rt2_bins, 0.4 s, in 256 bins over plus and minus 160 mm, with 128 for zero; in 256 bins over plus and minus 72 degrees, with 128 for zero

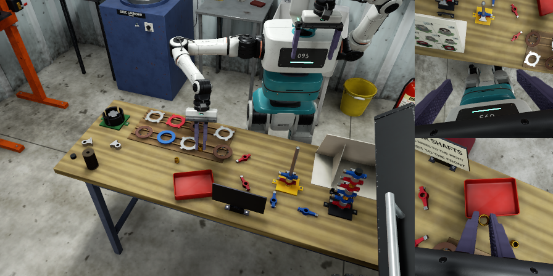R 458 -435 171, 43 -2 -90, -3 -100 0, 20. L 305 -13 534, 0 0 -100, 0 -100 0, 128. Base. Camera 1437 -371 1186, -71 -3 -70, -4 100 0

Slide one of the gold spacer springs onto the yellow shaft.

0 139 214 155 128 128 151 254 128 128 128 128 128 128 0 128 128 128
